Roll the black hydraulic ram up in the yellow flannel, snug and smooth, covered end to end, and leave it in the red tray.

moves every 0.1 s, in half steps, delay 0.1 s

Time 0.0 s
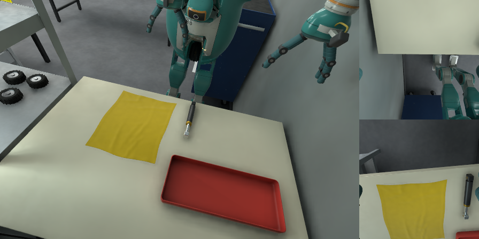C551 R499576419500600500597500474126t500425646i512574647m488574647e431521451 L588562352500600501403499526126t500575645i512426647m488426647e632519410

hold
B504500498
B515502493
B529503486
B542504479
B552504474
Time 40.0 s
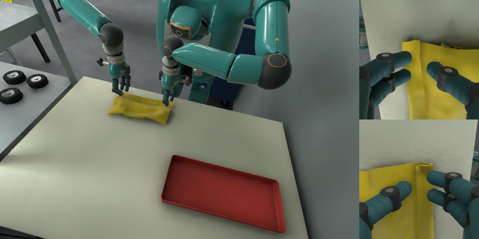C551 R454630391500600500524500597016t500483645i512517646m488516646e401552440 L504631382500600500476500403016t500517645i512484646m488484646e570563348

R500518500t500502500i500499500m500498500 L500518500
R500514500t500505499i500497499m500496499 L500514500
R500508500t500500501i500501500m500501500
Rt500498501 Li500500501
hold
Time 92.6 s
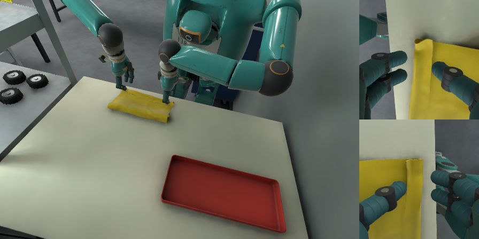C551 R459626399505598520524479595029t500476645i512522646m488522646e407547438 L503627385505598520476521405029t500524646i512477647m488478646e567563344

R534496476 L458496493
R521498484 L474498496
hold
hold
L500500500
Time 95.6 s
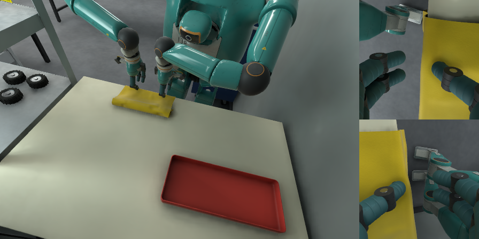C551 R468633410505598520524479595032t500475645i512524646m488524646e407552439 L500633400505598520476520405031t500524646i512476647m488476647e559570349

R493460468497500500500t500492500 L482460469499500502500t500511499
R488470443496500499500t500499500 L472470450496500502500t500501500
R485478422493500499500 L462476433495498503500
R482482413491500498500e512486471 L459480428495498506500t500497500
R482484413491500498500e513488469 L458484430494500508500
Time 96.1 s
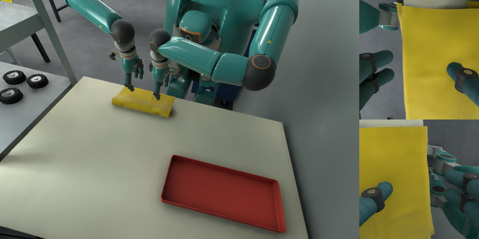C551 R466624399505598517524482596058t500461645i512536646m488537646e408547436 L494625390503598517477518404059t500540646i512463647m488463646e559563347

R484490420491500498500e513496472 L458490435492500506500
R488498431491500498500 L459498444493500505500
R488504440490502499500 L461504451493500505500
R490508444490500499500 L462506455492500506500
R492506451491500498500 L468506460492500506500
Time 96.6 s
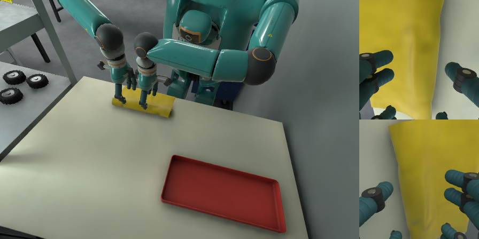C551 R463622378508599509524489597058t500462646i512536646m488537646e411547428 L483623373498599512476511404058t500538645i512463647m488463646e556559347

R496504473 L483504477
R498502493
hold
hold
R506510521497500500500 L504510520499498502500
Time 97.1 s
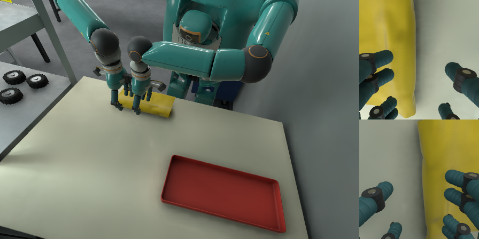C551 R461623371509599505524493597058t500462646i512536646m488537646e412548426 L479624367495600508476507403058t500538645i512463647m488463646e554558348

R509520536496500502500 L509520536
R507530529 L507528532499500502500
R504536514 L503534515
R502538504 L502538504
R500534500 L500534500
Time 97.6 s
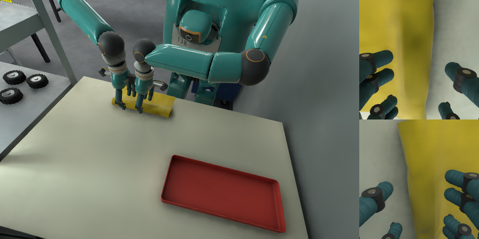C551 R463629377508600503524495597058t500462646i512536646m488537646e411551430 L480629373494600507476505403058t500538645i512463647m488463646e554562349

R500524500 L500526500
R502518501 L502518501
R500510500
L500508500
hold
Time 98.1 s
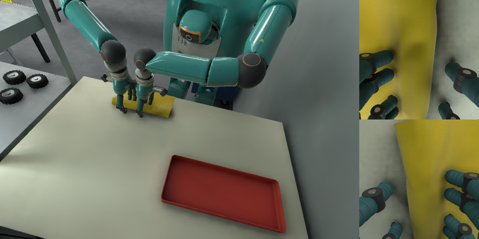C551 R463634376507600503524496597057t500462645i512536646m488537646e412554429 L480635373494600506476505403058t500539645i512463647m488463646e554564350

Rt500508500i500492500m500492500 Lt500492500i500508500m500508500
Rt500512500i500488500m500488500 L502506501501500498500t500488501i500512500m500512500
Rm500488500 Li500512500m500512500
Rt500512500i500489500m500488500 Lt500488500i500512500m500512500
Rt500512500i500489500m500489500 Lt500487500i500511500m500511500
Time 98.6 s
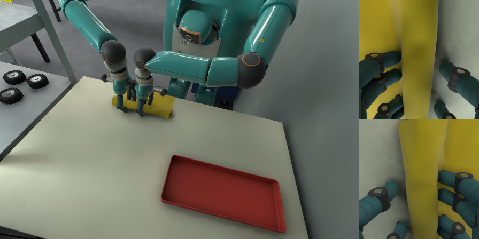C551 R463634376507600502524497597039t500470645i512526646m488526646e412554429 L480635372494600505476504403040t500531646i512474647m488474647e554564350

Rt500511500i500496500m500495500 Lt500488500i500505500m500505500
Rt500504500i500495500m500495500 L502508501t500495500i500505500m500505500
Rt500505500i500496500 Lt500494500i500504500
Rt500505500 Lt500490497i500508498m500508498
Lt500481493i500515495m500514495
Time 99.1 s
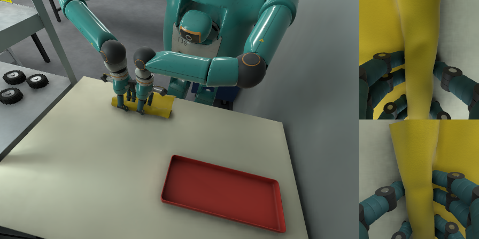C551 R463634376507600502524496597025t500477646i512519647m488520647e412554429 L480635372494600505476504403025t500523646i512480647m488481647e554564350

Rt500505499i500496499m500495499 Lt500477490i500518493m500517493
Rt500514495i500489496m500488496 Lt500479492i500516494m500515494
Rt500521491i500483493m500482493 Lt500481493i500515495
Ri500484494 Lm500514495
Rt500520492i500485495m500484494
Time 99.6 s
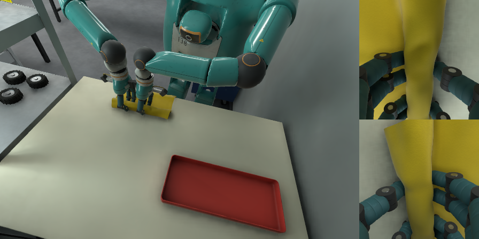C551 R463634376507600502524496597023t500478645i512517646m488519647e412554429 L480635372494600506476504403023t500522646i512481647m488482647e554564350

Ri500485495m500483494
Rt500521492
Li500514495
Ri500485494
hold
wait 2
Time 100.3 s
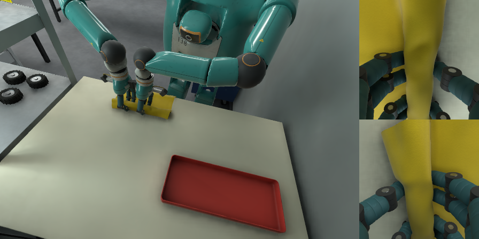C551 R463634376507600502524496597023t500478645i512517646m488518647e412554429 L480635372494600506476504403023t500522646i512481647m488482647e554564350

R500502503 L503502503
R500494503 L502496501
R499486502t500520492 L500488500
R497480497i500486495 L500480497
R498476496m500484494 L501476496t500482493
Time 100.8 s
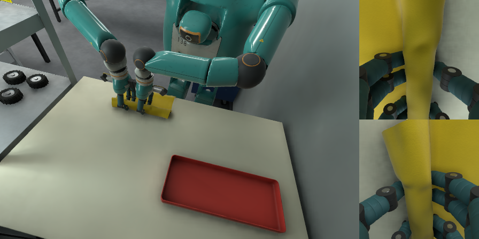C551 R463633376508600503524495597022t500478645i512517646m488518647e411553429 L480634373495600506476505403023t500522646i512481647m488482647e554564349

R500478497 L501478498
R498486499 L501486498m500513495
Lt500484494i500511496m500511496
Rt500519493 Lt500487496i500510497m500510497
Lt500485495i500511497m500511497
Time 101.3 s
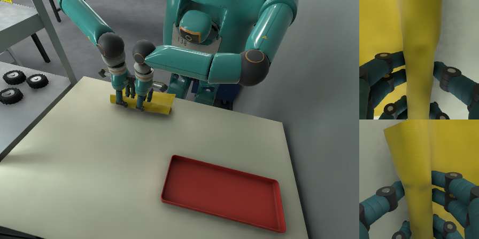C551 R463628376508600503524495597022t500478645i512517646m488518647e411551429 L480629372494600507476505403022t500521645i512482646m488483646e554561349

Lt500484494i500512496m500512496
Lt500483494
R498490493 L500490494t500484494
R494468479e502478488 L496468480
R490450468m500485494e505468485 L492450469
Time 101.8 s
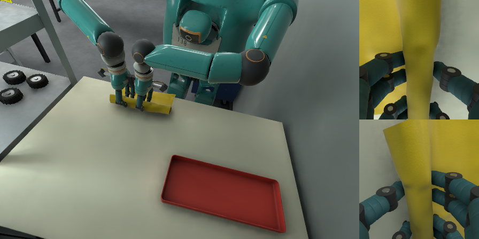C551 R462626374508600503524495597022t500478645i512517646m488518647e411550429 L480627371494600507476505403022t500521645i512482647m488482647e554561348

R490444465 L492444467t500487495i500510496m500510496
R490444465 L493446465t500489496i500509497m500509497
R490450465 L493450465t500487496m500510497
R490454462 L491452464t500485494i500511496m500511496
R490458457 L491458458t500484494i500512496m500512496
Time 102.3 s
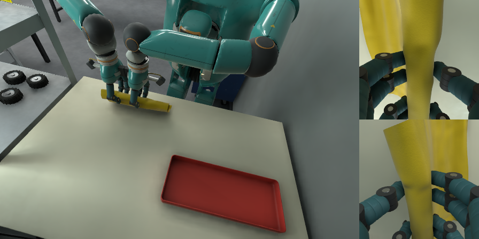C551 R460611365508600503524495597022t500478645i512517646m488518647e413543425 L477612361494600507476505403022t500521646i512482647m488483647e554552346

R488466453 L489466454
R484472447 L487470447
R486478443 L486478443
R484484439 L484484439
R484494444 L486494446
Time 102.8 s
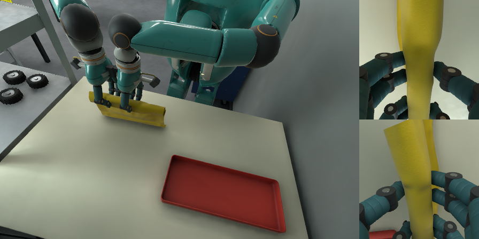C551 R457603350508600504524494597022t500478645i512517646m488518647e418540417 L474604347494600507476505403022t500521645i512482647m488483647e552546347

R490502460 L490502460
R495516485e508502491 L497516485
R503532515 L504532517
R509542539 L509544539
R511546549 L512546547
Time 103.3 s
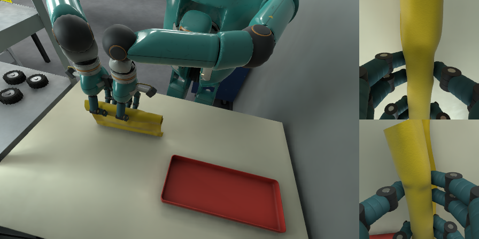C551 R456608346508600504524494597022t500478645i512517646m488518647e422541412 L473608343494600507476505403022t500521645i512482647m488483647e549547348

R513548553 L514548551
R513550553 L514548551
R514550551 L514548551i500511496m500511496
R514548551 L514548551
R511548552 L514548551
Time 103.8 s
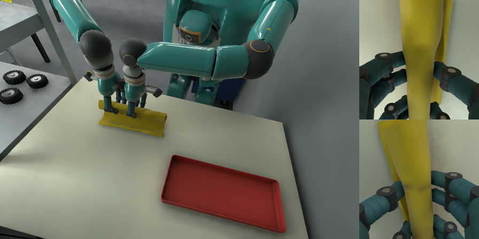C551 R459621360507600503524495597022t500478645i512517646m488518647e416547420 L476622357494600506476505403022t500521645i512482647m488483647e553555348

R511548552e486516525 L512546550
R512542547 L514542546
R510532538 L511532536
R507522529 L509522529
R505516525 L508516525
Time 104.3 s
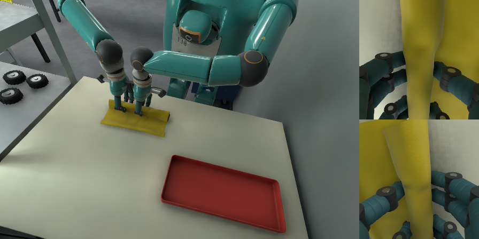C551 R462632372508600503524495597022t500478645i512517646m488518647e413552426 L479633369494600506476505403021t500521645i512482647m488483647e554562349

R503512521 L504512520
R501506511 L502506510
hold
hold
hold
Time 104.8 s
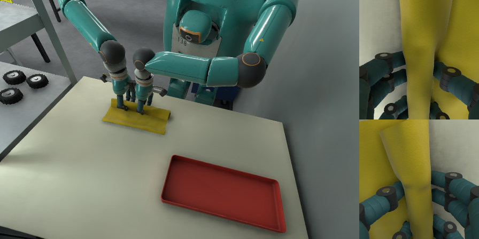C551 R463634376508600503524495597022t500478645i512517646m488518647e412553429 L480635372494600507476505403021t500521645i512482647m488483647e554564350

Li500512496m500512496
Rm500485495
Rt500514495i500491497m500489496 Lt500488496i500508497m500508497
Rt500504498i500501499m500500498 Lt500498499i500499499m500499499
Rt500494500i500509500m500508500 Lt500506500i500491500m500491500
Rt500492500i500511500m500510500 Lt500508500i500490500m500490500
Rt500491501i500511501m500510501 Lt500509500i500490500m500490500
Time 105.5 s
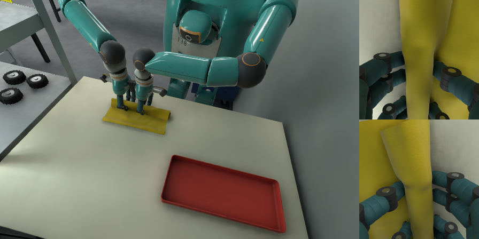C551 R463634376508600503524495597025t500478645i512520646m488520646e412553429 L480635372495600507476505403025t500522645i512480646m488480646e554564350

Rt500496500i500505500m500505500 Lt500507500i500496500m500495500
Rt500499500 Lt500505500m500499500
L500498500
R500484500m500499500 L500482500
R500464500 L500458500t500500501i500502500m500502500
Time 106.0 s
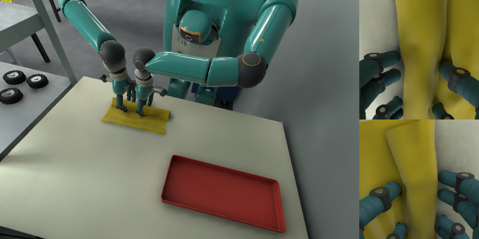C551 R463634376508600503524495597041t500471645i512528646m488529646e412553429 L480635372495600507476505403042t500531645i512472646m488472647e554564350

R500454497 L505448497t500490500i500505500m500505500
R495454496t500502500i500498500m500498500 L512454489498500499500t500489500
R483466483499500504500t500504500i500496500m500495500 L527470471495500496500t500495500i500505500m500505500
R469478463495500509500 L544484451494502495500t500496500i500505500m500505500
R459490452497500510500t500504500i500496500m500495500 L553494440492502494500t500496499i500503499m500503499
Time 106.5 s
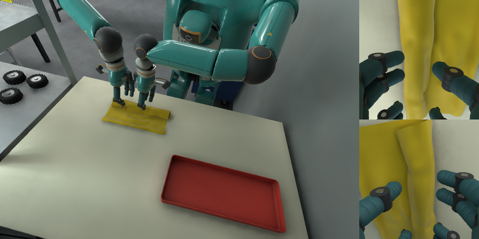C551 R461623374506600503524496597037t500472645i512527646m488526646e411547429 L483624369496600505477504403030t500523645i512476646m488477646e557557346

R456500450497500510500t500504500i500496500m500496500 L555498439492500494500t500498500i500501500m500501500
R453512450t500504500i500496500m500497500 L548510438t500497499i500502500m500502500
R454520453t500501500i500500501m500499500 L540522437t500501501i500500501m500500501
R469516468t500506498i500496499m500495498 L525520455498500499500t500497500i500501500m500501500
R489506488t500500501i500500501m500499500 Lt500501500
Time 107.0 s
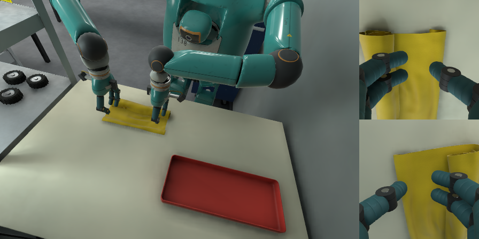C551 R449625360500600500524500597026t500478645i512522646m488521646e414548424 L497625352499600500476500403023t500520645i512480646m488480646e570556341

Rt500505499i500496499m500496499 Lt500501500
Rt500499501i500500501m500501501
Ri500499500 L500502500
R499516502500496500500t500498501m500502501e501500498 L501516498500496500500
R499534502500492500500 L501532498500492500500
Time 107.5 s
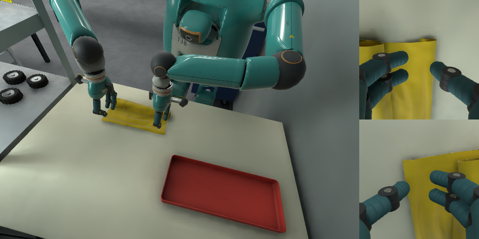C551 R447625359500600500524500597022t500480645i512520647m488519646e414549424 L498626350500600500476500403024t500521645i512480646m488480646e571556341

R500538500500492500500 L498536499500492500500
R499532502 L498532499
R500522500 L500524500
R502516501 L500516500
R500510500 L500508500
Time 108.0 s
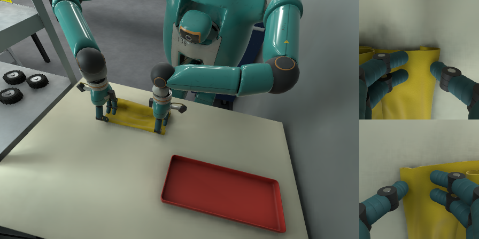C551 R447634359500600500519500598024t500479646i512520647m488520647e415552423 L498635350500600500481500402024t500521645i512480646m488480646e570561342

L500506500
hold
Li500499501m500499501
Rt500505500i500496500m500496500 Lt500495500i500503501m500504501
hold
Rt500505500m500496500 Lt500495500i500504500m500504500
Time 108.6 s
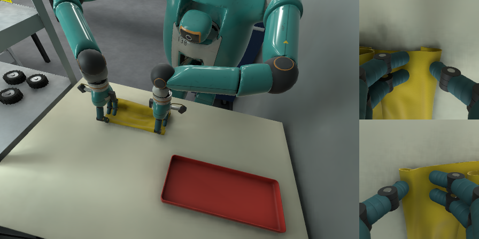C551 R447634359500600500519500598020t500481646i512518646m488518646e415553423 L498635350500600500480500402020t500519645i512482646m488482646e570561342

Rt500505500i500496500m500496500 Lt500495500i500504500m500505500
Rt500505500i500496500m500496500 Lt500495500i500504500m500505500
Rt500505500m500496500
Rt500505500i500496500m500496500 Lt500496500i500503500m500504500
Rt500505500m500496500 Lt500496500i500503500m500504500
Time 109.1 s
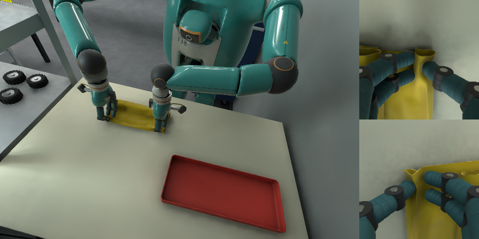C551 R447634359500600500519500598009t500487646i512513646m488513646e415553423 L498635350500600500480500402007t500512645i512487646m488488646e570561342

Rt500505500i500496500m500496500 Lt500496501i500503501m500504501
Rt500505500i500496500m500496500 Lt500496501i500503501m500504501
Rt500505500m500495500 Lt500496500i500504500m500504500
Rt500505500i500496500 Lt500495500i500505500m500506500
Rt500505500i500496500m500495500 Lt500494500i500505500
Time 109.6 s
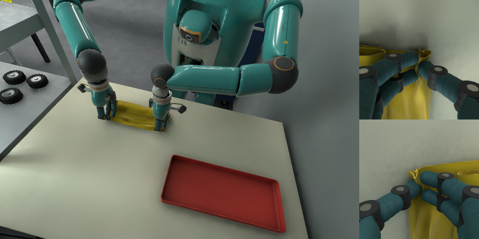C551 R447634359500600500519500598000t500493646i512509646m488509647e415553423 L498635350500600500480499402000t500507646i512491647m488492647e570561342

Rt500505500i500495500m500494500 Lt500499500i500505500m500501500
R499506502t500502499i500494499 Li500507499m500501499
Ri500493499m500498499 Li500508499
Ri500493499 Lt500493497i500505498m500506498
Rt500504498i500497498m500496498 Lt500488495i500507496m500510496
Rt500509496i500494497m500492497 Lt500483492i500510494m500513494
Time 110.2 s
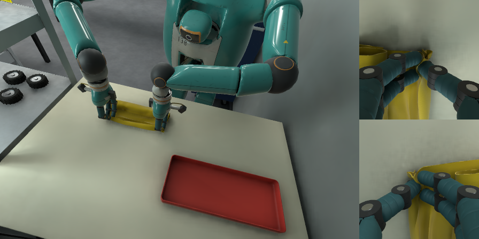C551 R447634359500600500519500598000t500493647i512506648m488507647e415552423 L498635350500600500480499402000t500507646i512494648m488494647e570561342

Rt500514494i500491496m500489496
R499502502t500516492i500488495m500487495 L503504500
R499490504 L505492504m500512495
R501476508 L503478508
R501462514 L504462514
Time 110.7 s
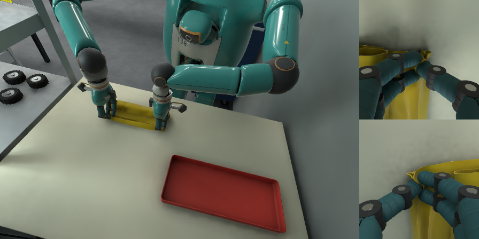C551 R448633360500600500519500598000t500494646i512506647m488506647e415552423 L498633350500600500480500402000t500506646i512494647m488494647e571561342

R501464517 L505464515
R502482510 L503482508
R500498503
hold
hold
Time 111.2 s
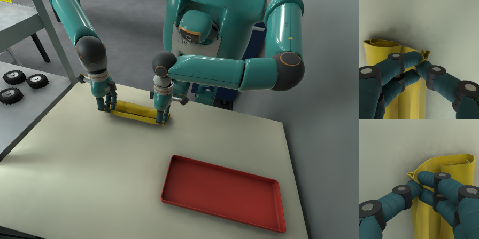C551 R448627362500600500519500598000t500494646i512506647m488506647e413548426 L499628353500600499480499402000t500506646i512494647m488494647e571557341

R501480511 L504480511
R503460521 L506462521
R505460525 L508464525
R507474529 L508476528
R505478531 L507478529
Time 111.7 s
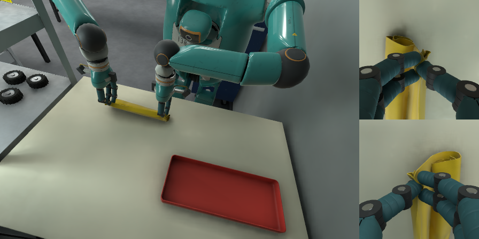C551 R449620367500600500519500598000t500494646i512506647m488506647e411545429 L500621357500600499480499402000t500506646i512494647m488494647e572554340

R507478532 L507478529
R506482536 L508482533503500500500
R507490541506500500500 L509490539506500500500
R509502547510500498500e491490516 L511502546508500497500
R511514552513500498500 L512514550511500496500
